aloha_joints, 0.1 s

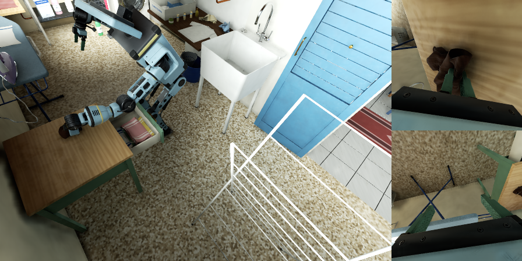R joints 117 76 -52 140 91 -100 62, 406 -316 962, 41 0 -91, 0 100 0, 110. L joints 92 9 -13 45 46 -88 -5, 722 191 735, 18 -51 -84, 22 86 -47, 16. Torso joints 292. Base. Camera 640 1185 1806, -43 -40 -81, -77 63 10
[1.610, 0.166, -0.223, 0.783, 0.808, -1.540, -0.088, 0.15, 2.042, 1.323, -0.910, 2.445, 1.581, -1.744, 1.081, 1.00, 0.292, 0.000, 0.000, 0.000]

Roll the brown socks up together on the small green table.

[1.598, 0.164, -0.260, 0.844, 0.766, -1.554, -0.061, 0.10, 2.042, 1.323, -0.910, 2.445, 1.581, -1.744, 1.080, 1.00, 0.292, 0.000, 0.000, 0.000]
